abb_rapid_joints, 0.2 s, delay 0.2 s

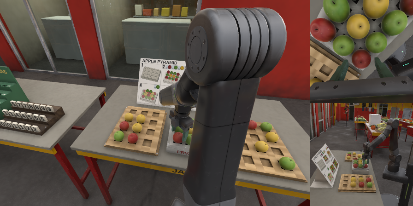R joints -46 23 104 0 54 68, 372 227 87, 0 0 -100, -38 -93 0, 67. Torso joints 439. Base. Camera -97 51 626, 67 45 -59, 56 -83 0
MoveAbsJ [-45.8,22.7,103.8,0.1,53.6,68.1], vmax, fine, tool0;
g_MoveTo 66.9;
Set_torso [439.1];
Set_base [0.0,0.0,0.0];

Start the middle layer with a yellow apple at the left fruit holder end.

MoveAbsJ [-46.7,13.9,96.2,-1.7,69.2,69.7], vmax, fine, tool0;
Set_base [0.1,0.1,0.0];
